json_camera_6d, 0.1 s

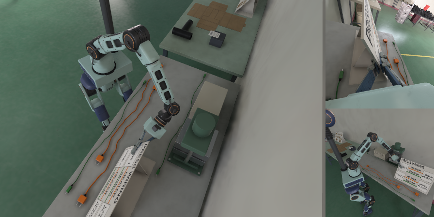R -135 211 934, -64 77 5, -75 -60 -27, 2. Base. Camera 1071, 6 -54 -84
{"arm": {"position": [-0.135, 0.211, 0.934], "rotation": [0.180, 0.213, -0.960, -0.749, -0.603, -0.274], "gripper": 0.002}, "base": [0.000, 0.000, 0.000]}

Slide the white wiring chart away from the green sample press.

{"arm": {"position": [-0.150, 0.241, 0.913], "rotation": [0.175, 0.214, -0.961, -0.747, -0.606, -0.271], "gripper": 0.000}, "base": [0.000, 0.000, 0.000]}
